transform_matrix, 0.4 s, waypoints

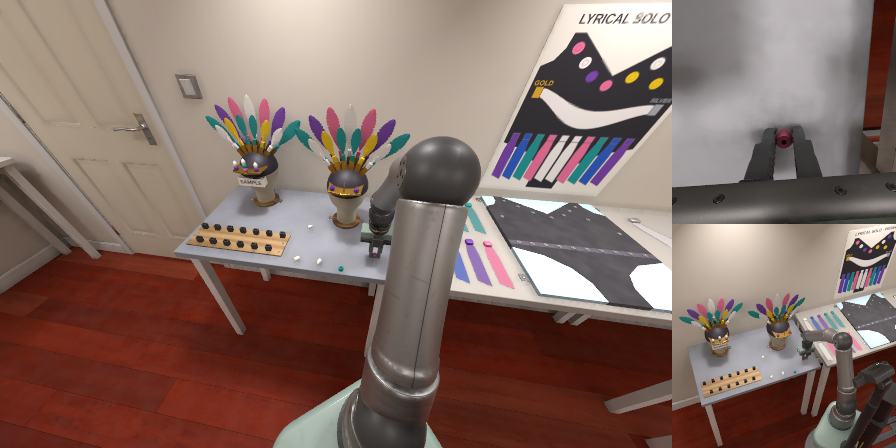R 431 -260 15, 0 0 -100, -59 -80 0, 17. Base. Head -27 40. Camera 8 111 612, 68 -35 -64, -45 -89 0
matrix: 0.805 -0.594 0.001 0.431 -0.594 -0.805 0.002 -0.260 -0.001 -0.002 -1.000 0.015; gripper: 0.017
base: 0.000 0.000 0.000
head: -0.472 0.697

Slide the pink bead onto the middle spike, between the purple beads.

matrix: 0.805 -0.594 0.002 0.465 -0.594 -0.805 0.002 -0.240 0.001 -0.003 -1.000 0.153; gripper: 0.000
